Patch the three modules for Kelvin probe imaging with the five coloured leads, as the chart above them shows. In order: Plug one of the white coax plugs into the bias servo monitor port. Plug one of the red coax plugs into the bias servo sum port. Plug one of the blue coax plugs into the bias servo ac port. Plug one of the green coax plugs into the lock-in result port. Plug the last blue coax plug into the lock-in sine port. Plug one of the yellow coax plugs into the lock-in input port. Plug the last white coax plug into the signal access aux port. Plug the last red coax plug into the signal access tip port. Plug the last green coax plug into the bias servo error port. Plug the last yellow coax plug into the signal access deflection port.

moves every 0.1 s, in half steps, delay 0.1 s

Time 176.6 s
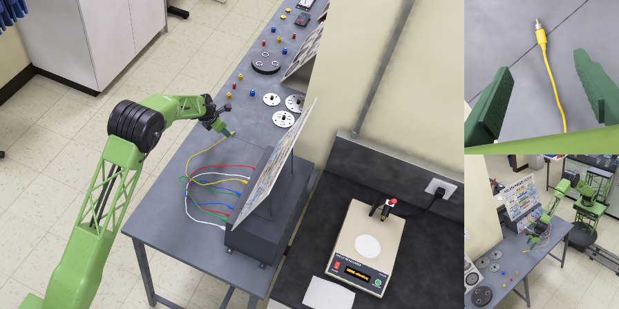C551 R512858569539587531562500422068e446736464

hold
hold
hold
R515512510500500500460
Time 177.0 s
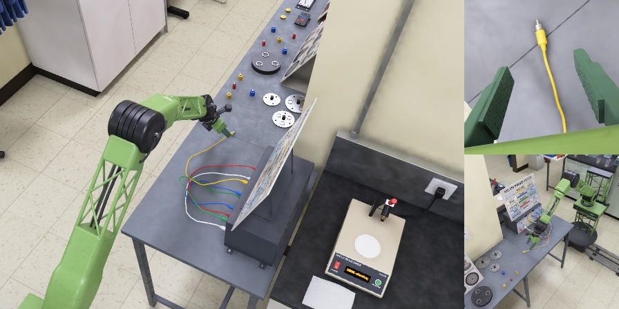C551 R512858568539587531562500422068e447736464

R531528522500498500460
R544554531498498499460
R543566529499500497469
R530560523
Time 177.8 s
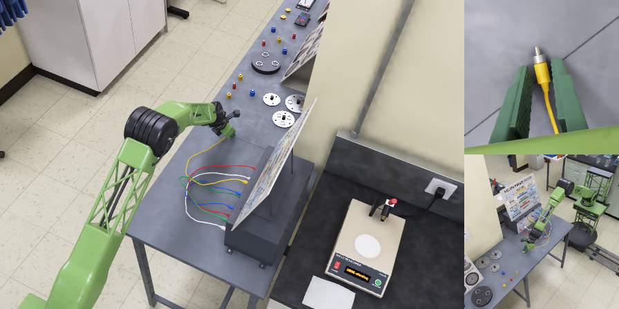C551 R522874576539586531563499423022e454751473

R500504500
hold
R500504500499500502478
hold
hold
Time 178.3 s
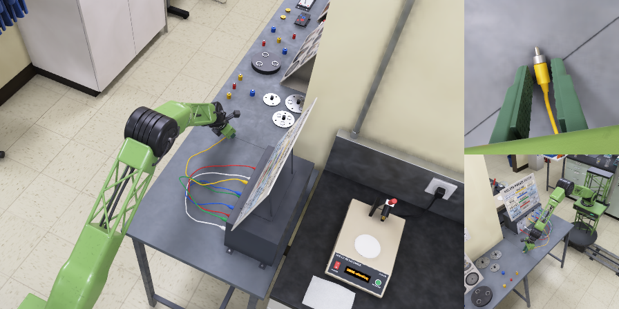C551 R522874576539587531563500423022e455751473

hold
hold
hold
hold
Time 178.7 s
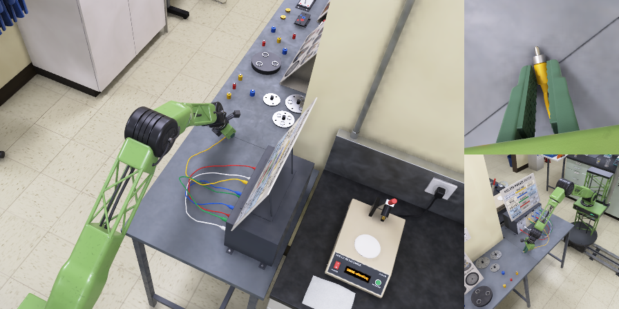C551 R522874576539587531563500423012e455751473

hold
hold
hold
R503476492500508500500
R504448483500518500500
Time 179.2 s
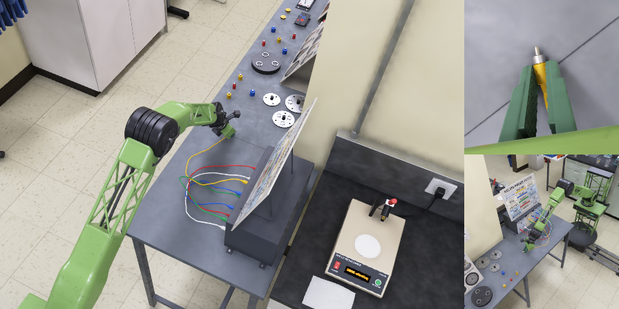C551 R522873575540587530561499421012e454750472

R503422468501528498500
R502414451500536500500
R503418429500544500500
R503430415500550500500
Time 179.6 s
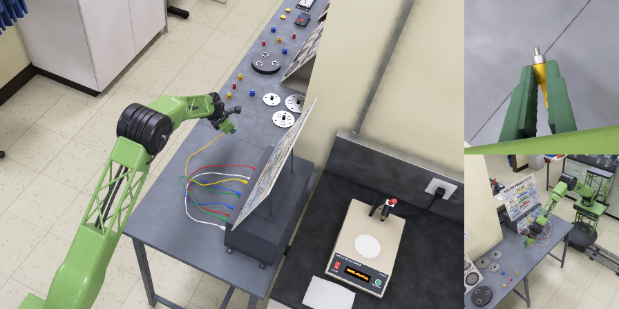C551 R523856565546586520539500408012e450739465

R504446406498550499500
R506460400497550501500
R509472395499552502500
R515482394499552502500
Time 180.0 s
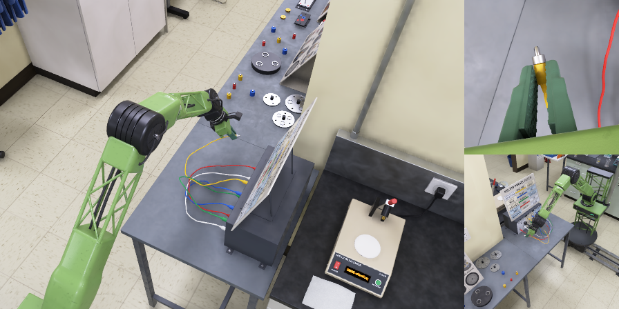C551 R525846544550586502503501400012e448729456

R525490389497550501500
R536498391498548499500
R549506405500544500500
R554512425499536502500
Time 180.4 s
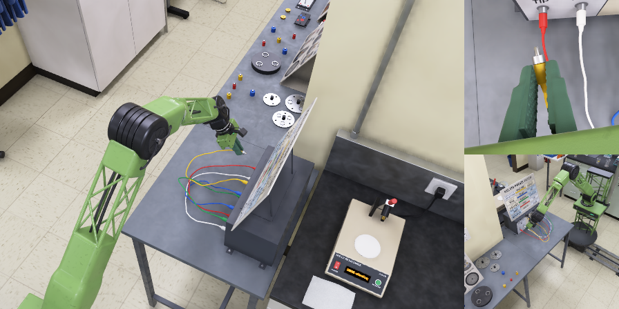C551 R533845521548586485468501405012e453725450

R548514451499524502500
R534510472498514499500
R518504488
R507502497500502500500
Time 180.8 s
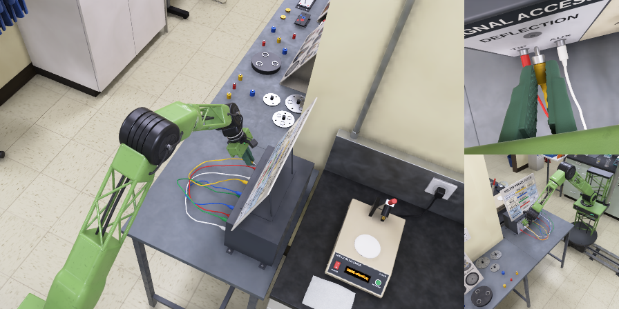C551 R540847514545586478457500410012e458727449

hold
hold
hold
R504502498498500499500
R507502497
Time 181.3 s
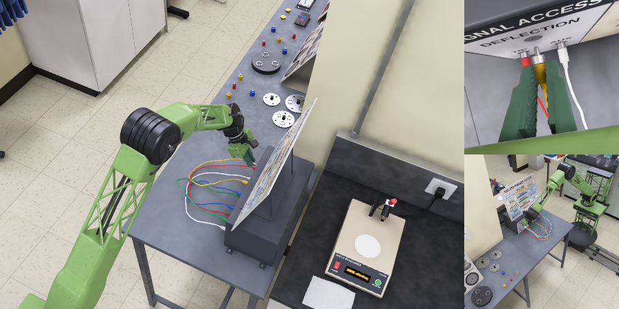C551 R541847514545587478456500410012e459728449

R509502497499498497500
R511500495
R511500495500500500500
R511500495
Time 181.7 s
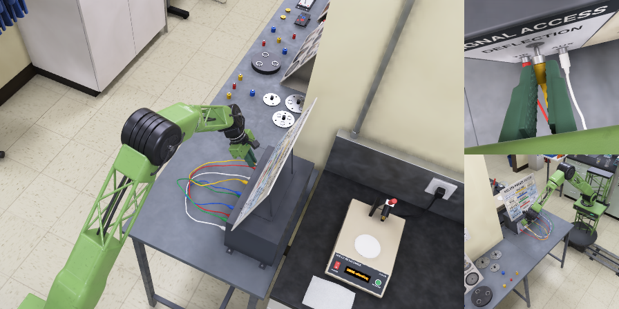C551 R543847513547586478457500410012e460728448

R512500494
R512500494
R515500493
R517500493
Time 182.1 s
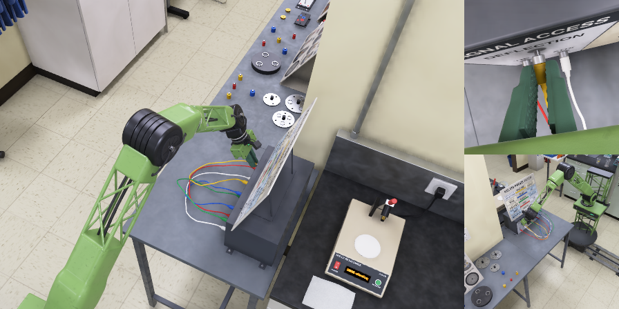C551 R544847513546586478457500410012e460728448

R518500491
R518500491
R500500500
hold
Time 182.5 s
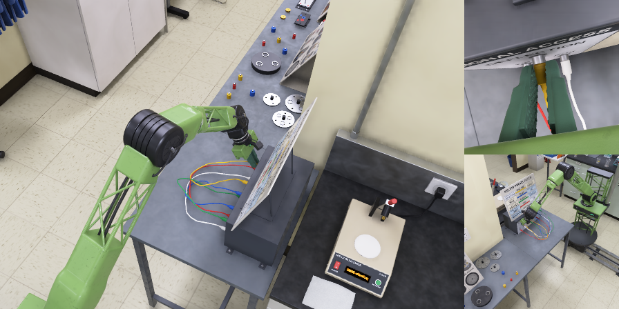C551 R545847512545587479457500410011e461728448

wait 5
R501500498
hold
hold
R500500500500500500513
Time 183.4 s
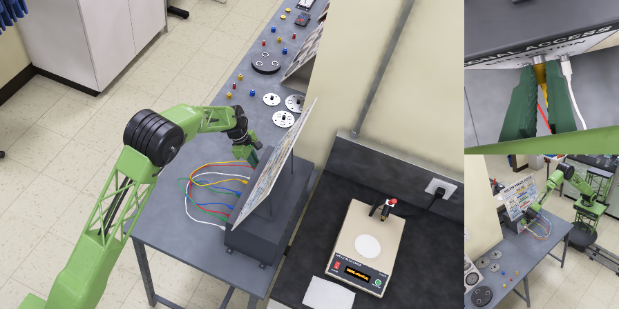C551 R545847512546586478457500410012e461728448

hold
hold
hold
R491492503
